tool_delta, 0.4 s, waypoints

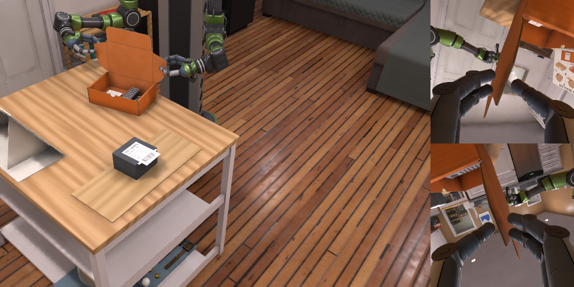R -485 871 1714, 92 14 -36, 38 -25 89, 17, tips 0 -18 145, 12 16 146, -12 15 147. L -163 872 1592, -93 14 35, -31 24 -92, 22, tips 0 21 145, 12 -18 146, -12 -19 146. Base. Camera 1051, 4 63 78, 100 -6 0

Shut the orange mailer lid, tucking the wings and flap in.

R500500500499500500485t500507500i500492500m500491500 L500500500498500500488t500494500i500507500m500506500 B500500500
